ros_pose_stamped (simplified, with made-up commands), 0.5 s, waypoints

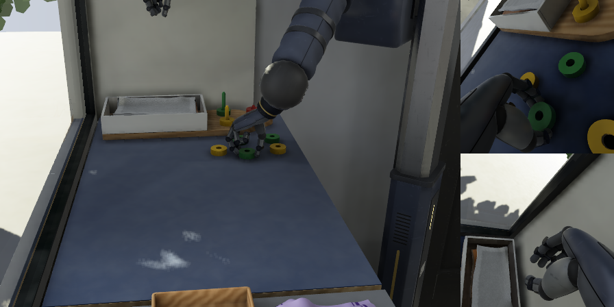R 623 195 1293, 0 0 -100, 99 13 0, 20, tips 15 29 124, 21 64 125, 4 65 125, -13 65 121, -28 66 109. L 292 235 954, 0 0 -100, -98 -21 0, 39, tips 15 -19 124, 24 -73 125, 7 -73 125, -10 -41 61, -21 -40 55. Base. Camera -416 1414 1544, 50 -77 -40, -84 -55 1
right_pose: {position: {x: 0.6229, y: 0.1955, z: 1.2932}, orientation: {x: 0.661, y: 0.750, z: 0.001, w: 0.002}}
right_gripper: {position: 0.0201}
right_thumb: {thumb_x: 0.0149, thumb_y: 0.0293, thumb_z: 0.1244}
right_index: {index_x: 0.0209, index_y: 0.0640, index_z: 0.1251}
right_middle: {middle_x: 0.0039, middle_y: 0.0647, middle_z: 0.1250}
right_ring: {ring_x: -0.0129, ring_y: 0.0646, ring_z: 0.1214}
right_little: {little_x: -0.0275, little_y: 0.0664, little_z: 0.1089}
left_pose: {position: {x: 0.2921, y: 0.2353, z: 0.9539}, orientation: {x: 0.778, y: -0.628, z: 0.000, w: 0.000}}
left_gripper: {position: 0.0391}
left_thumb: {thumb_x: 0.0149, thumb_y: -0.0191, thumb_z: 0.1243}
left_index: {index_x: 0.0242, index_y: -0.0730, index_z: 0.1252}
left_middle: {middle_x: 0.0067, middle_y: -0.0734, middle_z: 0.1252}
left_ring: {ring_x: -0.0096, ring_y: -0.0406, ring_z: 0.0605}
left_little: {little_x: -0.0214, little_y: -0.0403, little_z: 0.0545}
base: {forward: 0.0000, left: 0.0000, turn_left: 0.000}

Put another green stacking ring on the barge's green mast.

right_pose: {position: {x: 0.6231, y: 0.1951, z: 1.2933}, orientation: {x: 0.661, y: 0.750, z: 0.001, w: 0.002}}
right_gripper: {position: 0.0199}
right_thumb: {thumb_x: 0.0151, thumb_y: 0.0296, thumb_z: 0.1244}
right_index: {index_x: 0.0210, index_y: 0.0643, index_z: 0.1249}
right_middle: {middle_x: 0.0039, middle_y: 0.0645, middle_z: 0.1251}
right_ring: {ring_x: -0.0130, ring_y: 0.0647, ring_z: 0.1214}
right_little: {little_x: -0.0275, little_y: 0.0665, little_z: 0.1089}
left_pose: {position: {x: 0.2921, y: 0.2353, z: 0.9889}, orientation: {x: 0.777, y: -0.629, z: 0.000, w: 0.000}}
left_gripper: {position: 0.0364}
left_thumb: {thumb_x: 0.0158, thumb_y: -0.0214, thumb_z: 0.1243}
left_index: {index_x: 0.0236, index_y: -0.0715, index_z: 0.1253}
left_middle: {middle_x: 0.0065, middle_y: -0.0707, middle_z: 0.1250}
left_ring: {ring_x: -0.0096, ring_y: -0.0400, ring_z: 0.0637}
left_little: {little_x: -0.0214, little_y: -0.0396, little_z: 0.0581}
base: {forward: 0.0000, left: 0.0000, turn_left: -0.001}
